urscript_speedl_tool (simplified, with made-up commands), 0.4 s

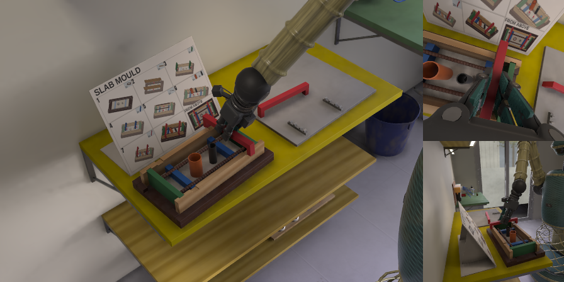R -28 1036 1165, -31 89 34, 74 0 68, 16. Base. Camera 1141, -5 68 73, 100 7 0

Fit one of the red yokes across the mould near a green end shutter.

speedl(in_tool([-0.013, 0.001, 0.019, 0.00, 0.05, 0.00]), a=5)
rq_move(255)
set_base([0.000, 0.000, 0.000])
